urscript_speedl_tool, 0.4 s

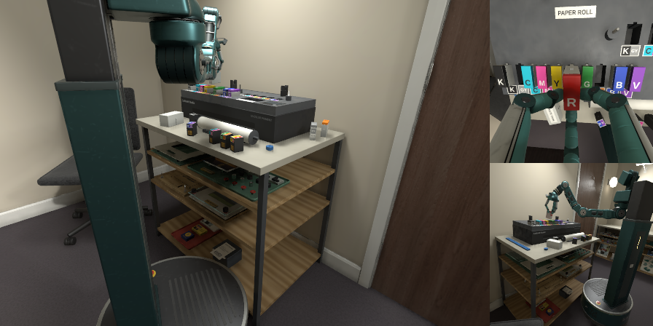R -158 69 1327, 3 99 15, 26 13 -96, 22, tips 0 -20 152, 18 10 152, -16 9 152. Base. Camera 1107, 1 38 92, 100 -2 0

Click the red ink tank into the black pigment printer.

speedl(in_tool([-0.006, 0.008, 0.077, 0.00, 0.00, 0.00]), a=5)
rq_move(242)
set_thumb([0.000, 0.000, 0.000])
set_index([0.002, 0.000, 0.000])
set_middle([0.000, 0.000, 0.000])
set_base([0.000, 0.000, 0.000])
